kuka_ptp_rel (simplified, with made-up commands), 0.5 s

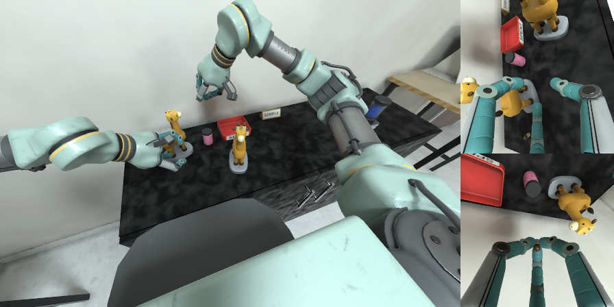R joints 86 33 -60 100 -136 105 130, 587 -96 215, 41 36 -84, 7 90 42, 6, tips 0 -12 146, 9 6 146, -9 6 146. L joints 99 42 -99 134 -133 60 -77, 441 31 130, 36 -56 -75, -92 -33 -20, 50, tips 0 33 146, 29 -17 146, -28 -17 147. Torso joints 273. Base. Camera 98 -26 503, 60 -21 -78, -33 -95 0

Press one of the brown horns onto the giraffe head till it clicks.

R: PTP_REL {A1 13.95, A2 -24.28, A3 -18.27, A4 -37.03, A5 5.92, A6 17.71, A7 -18.14}
R: GRIP(0.0)
L: PTP_REL {A1 0.03, A2 -0.02, A3 0.02, A4 0.08, A5 -0.06, A6 0.07, A7 0.08}
L: GRIP(50.2)
